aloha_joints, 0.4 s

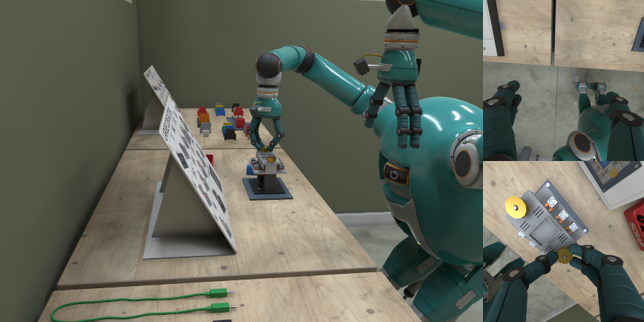R joints 148 58 -99 92 121 -87 100, 517 -101 122, -1 -1 -100, 77 -63 0, 15, tips 0 -17 145, 12 15 146, -12 16 147. L joints 35 140 22 96 -38 104 -59, 375 316 274, 0 0 -100, 0 -100 0, 126, tips 0 75 145, 12 -74 147, -12 -74 147. Torso joints 346. Base. Camera 761 980 443, -15 -94 -32, -99 15 3
[0.615, 2.440, 0.392, 1.682, -0.662, 1.814, -1.024, 1.00, 0.000, 0.075, 0.145, 0.012, -0.074, 0.147, -0.012, -0.074, 0.147, 2.590, 1.010, -1.729, 1.603, 2.106, -1.523, 1.738, 0.12, 0.000, -0.017, 0.145, 0.012, 0.015, 0.146, -0.012, 0.016, 0.147, 0.346, 0.000, 0.000, 0.000]

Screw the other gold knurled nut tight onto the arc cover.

[0.614, 2.440, 0.391, 1.684, -0.662, 1.812, -1.023, 1.00, 0.000, 0.075, 0.145, 0.012, -0.074, 0.147, -0.012, -0.074, 0.147, 2.674, 0.992, -1.861, 1.597, 2.169, -1.456, 2.606, 0.01, 0.000, 0.005, 0.134, 0.012, 0.001, 0.140, -0.012, -0.003, 0.139, 0.347, 0.000, 0.000, 0.000]
